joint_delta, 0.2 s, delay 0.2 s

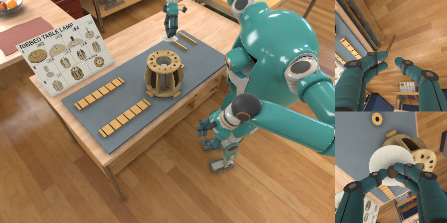R joints 57 102 -36 120 115 -71 -63, 389 -306 266, 16 33 -93, -20 93 30, 11, tips 0 -15 145, 12 13 146, -12 14 146. L joints 69 99 -43 114 -73 77 128, 431 338 291, 25 -21 -95, 1 98 -21, 12, tips 0 15 145, 12 -14 146, -12 -14 147. Torso joints 473. Base. Camera 660 661 953, -16 -56 -81, -97 25 2

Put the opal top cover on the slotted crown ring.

R749184387405351245800489t500509497i500493497m500492497 L499499497499499498498501t500500500i500499500m500501500 T501 B500500500
